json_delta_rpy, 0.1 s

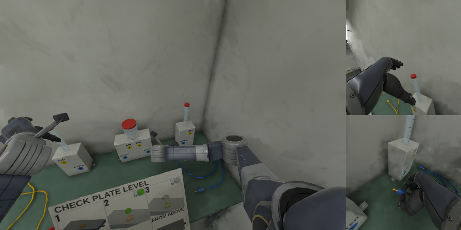R 566 -148 77, 41 11 -90, 27 -96 1, 2, tips 18 34 106, 19 58 108, 7 45 63, -10 41 57, -22 41 51. L 562 330 390, 67 14 -73, -47 -67 -57, 96, tips 15 12 123, 21 -106 124, 4 -106 125, -13 -107 122, -28 -104 102. Base. Camera 117 -25 704, 76 -24 -61, -30 -95 0

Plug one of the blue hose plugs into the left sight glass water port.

{"right": {"position": {"x": -1.7, "y": 6.5, "z": 8.3}, "rotation": {"roll": -0.1, "pitch": 0.3, "yaw": 3.7}, "grip": 0.00, "ring": {"ring_x": -0.9, "ring_y": 1.5, "ring_z": -1.5}, "little": {"little_x": -0.6, "little_y": 1.7, "little_z": -1.4}}}
